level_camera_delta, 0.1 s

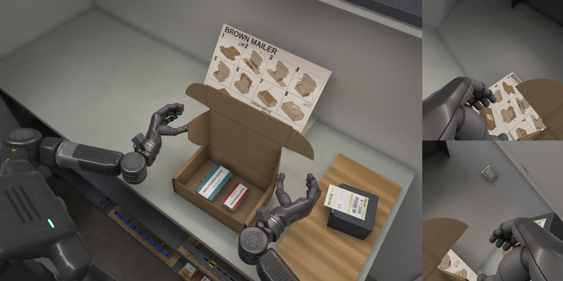R 231 780 478, 13 9 99, 99 -8 -12, 55, tips 15 12 124, 21 82 125, 4 82 126, -12 83 122, -27 85 109. L -75 778 693, 89 7 45, 44 9 -89, 55, tips 15 -12 124, 21 -82 126, 4 -82 125, -13 -83 121, -28 -85 109. Base. Camera 1832, 1 79 61, 100 -1 0

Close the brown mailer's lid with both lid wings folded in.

R490502516491465500503t499497499i500500500m500500500r500499500l500500500 L519501495500535508504t499503500i500500500m500501500r500500500 B500500500
